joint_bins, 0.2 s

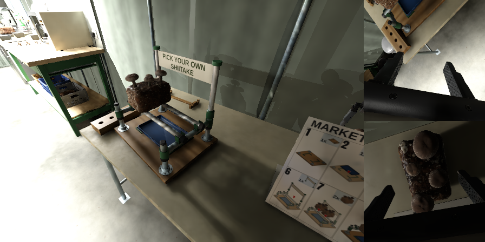R joints 113 81 -121 47 94 -77 -159, 363 -725 183, 11 -15 -98, -82 -57 0, 110. L joints 111 69 -83 92 -70 84 -85, 488 314 385, 38 -40 -84, -82 28 -50, 70. Torso joints 370. Base. Camera 125 -20 518, 78 -18 -60, -23 -97 0

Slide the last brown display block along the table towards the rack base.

123 128 128 127 131 132 128 255 128 128 128 128 128 128 128 162 128 128 128 128
